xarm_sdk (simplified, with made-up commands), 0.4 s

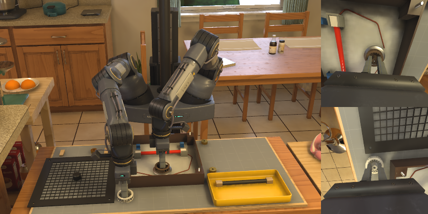R 690 -143 790, 0 0 -100, -100 -6 0, 16. L 546 -16 805, 0 0 -100, 100 6 0, 15. Base. Camera 1688 1 1592, -90 -2 -44, -1 100 -2
right.set_servo_cartesian([690.2, -143.4, 790.1, 179.8, -0.1, -86.3])
right.set_gripper_position(127)
left.set_servo_cartesian([545.9, -15.7, 805.1, 180.0, -0.1, 93.7])
left.set_gripper_position(118)
base.move(0.0, 0.0, 0.0)

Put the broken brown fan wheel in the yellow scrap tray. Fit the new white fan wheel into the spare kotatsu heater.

right.set_servo_cartesian([690.0, -143.6, 792.5, 179.7, -0.1, -86.3])
right.set_gripper_position(85)
left.set_servo_cartesian([545.9, -16.1, 809.4, 179.9, 0.0, 93.7])
left.set_gripper_position(86)
